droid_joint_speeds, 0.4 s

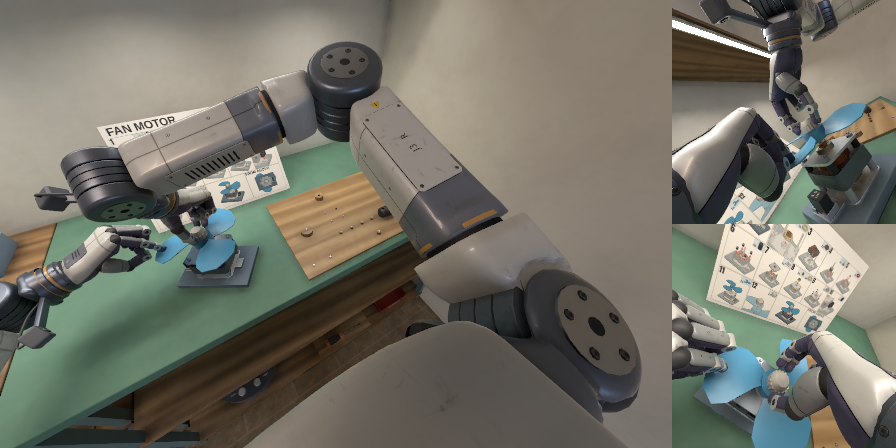R joints 109 10 -104 96 74 -92 114, 555 6 147, 0 0 -100, 88 -48 0, 37, tips 15 21 124, 23 72 126, 7 73 125, -10 41 60, -22 40 56. L joints 45 41 -45 85 143 -51 -82, 581 81 125, 15 -81 -57, -11 56 -82, 0, tips 21 -44 81, 19 -40 121, 6 -44 75, -10 -40 66, -22 -39 60. Torso joints 600. Base. Camera 114 -47 512, 55 -40 -73, -59 -81 0

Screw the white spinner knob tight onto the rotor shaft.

[-0.11, 0.58, 0.09, 0.25, 0.01, 1.19, -2.02, 0.63, 0.000, 0.003, 0.001, 0.000, 0.000, 0.000, 0.000, 0.000, 0.000, 0.000, 0.000, 0.007, 0.000, 0.000, 0.000, 0.00, 0.00, 0.00, 0.00, 0.00, 0.00, 0.00, 1.00, 0.000, 0.000, 0.000, 0.004, 0.004, -0.002, 0.000, 0.000, 0.000, 0.000, 0.000, 0.000, 0.000, 0.000, 0.000, 0.000, 0.000, 0.000, 0.000]
